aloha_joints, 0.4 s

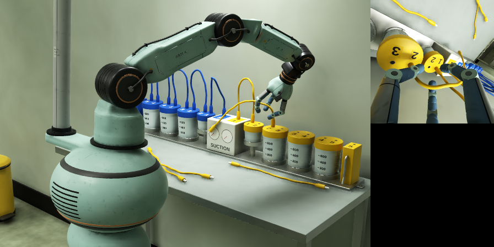R joints 18 58 52 31 80 -116, 630 -78 201, -2 52 -85, 4 85 52, 38, tips 0 -27 147, 24 13 146, -23 14 146. Torso joints 315. Base. Camera -974 -1092 676, 72 64 -27, 66 -75 0
[0.316, 1.009, 0.914, 0.549, 1.389, -2.029, 0.27, 0.000, -0.027, 0.147, 0.024, 0.013, 0.146, -0.023, 0.014, 0.146, 0.315, 0.000, 0.000, 0.000]

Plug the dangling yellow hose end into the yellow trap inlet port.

[0.272, 0.934, 1.040, 0.538, 1.311, -2.060, 0.27, 0.000, -0.027, 0.147, 0.024, 0.013, 0.146, -0.023, 0.014, 0.146, 0.315, 0.000, 0.000, 0.000]
